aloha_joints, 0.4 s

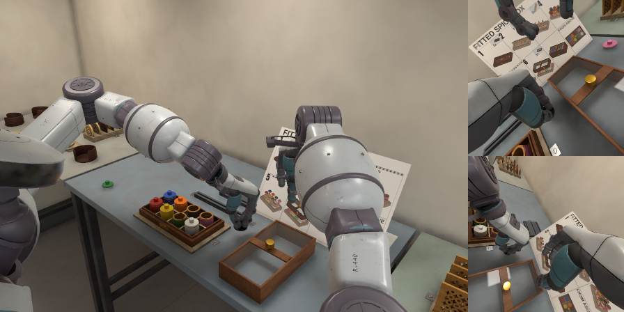R joints 131 30 -74 90 95 -70 -2, 803 46 1014, 0 1 -100, 45 89 1, 52, tips 21 22 154, 34 94 155, 9 94 155. L joints -30 130 67 122 62 -69 81, 727 155 869, 0 0 -100, -100 -4 0, 2, tips 21 -43 153, 29 -63 154, 6 -68 154. Torso joints 254. Base. Camera 238 -608 1511, 47 77 -43, 86 -51 1
[-0.517, 2.263, 1.165, 2.135, 1.083, -1.201, 1.421, 0.02, 0.021, -0.043, 0.153, 0.029, -0.063, 0.154, 0.006, -0.068, 0.154, 2.295, 0.520, -1.300, 1.572, 1.656, -1.224, -0.034, 0.44, 0.021, 0.022, 0.154, 0.034, 0.094, 0.155, 0.009, 0.094, 0.155, 0.254, 0.000, 0.000, 0.000]

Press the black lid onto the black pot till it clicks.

[-0.419, 2.078, 1.172, 2.220, 1.164, -1.236, 1.287, 0.00, 0.022, -0.056, 0.150, 0.030, -0.055, 0.151, 0.006, -0.062, 0.152, 2.295, 0.519, -1.300, 1.571, 1.656, -1.224, -0.034, 0.44, 0.022, 0.022, 0.154, 0.034, 0.094, 0.155, 0.009, 0.094, 0.155, 0.253, 0.000, 0.000, 0.000]
